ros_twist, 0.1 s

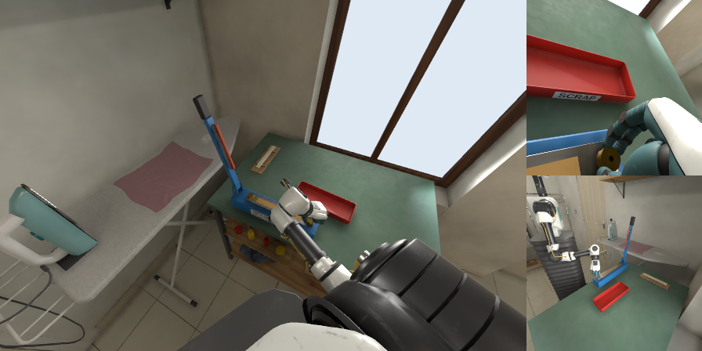R 310 -431 96, 0 1 -100, -19 -98 -1, 19, tips 15 30 124, 24 63 125, 6 65 125, -10 40 62, -21 40 56. Base. Head -33 46. Camera 58 -47 792, 58 -37 -72, -54 -84 0

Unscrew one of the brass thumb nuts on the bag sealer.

twist: {linear: {x: 0.000, y: 0.000, z: 0.000}, angular: {x: -0.03, y: -0.08, z: 1.61}}
gripper: {position: 0.004}
thumb: {thumb_x: 0.000, thumb_y: 0.000, thumb_z: 0.000}
index: {index_x: 0.000, index_y: 0.000, index_z: 0.000}
middle: {middle_x: 0.000, middle_y: 0.000, middle_z: 0.000}
ring: {ring_x: 0.000, ring_y: 0.001, ring_z: -0.015}
little: {little_x: -0.009, little_y: 0.002, little_z: -0.009}
cmd_vel: {linear: {x: 0.000, y: 0.000}, angular: {z: 0.00}}
head: {pan: 0.00, tilt: 0.00}
